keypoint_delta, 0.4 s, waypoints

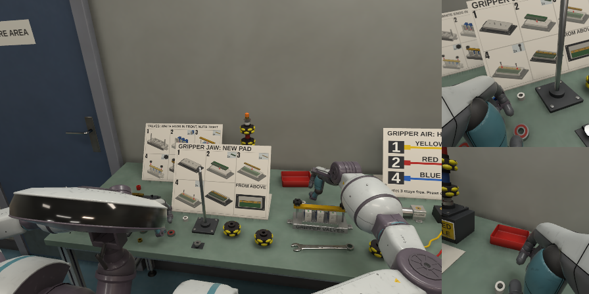R 331 730 1103, -33 92 21, 22 -14 97, 17, tips 24 32 133, 25 85 135, 9 54 93. L -258 766 964, 35 94 -7, -20 0 -98, 24, tips 24 -27 133, 25 -89 135, 8 -55 93. Base. Camera 798, -3 41 91, 100 6 0

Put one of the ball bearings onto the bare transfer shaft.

R500500500501500504499501496t500500500i500500499m500500500 L511528502500500503498500495t500497500i500503500m500500499
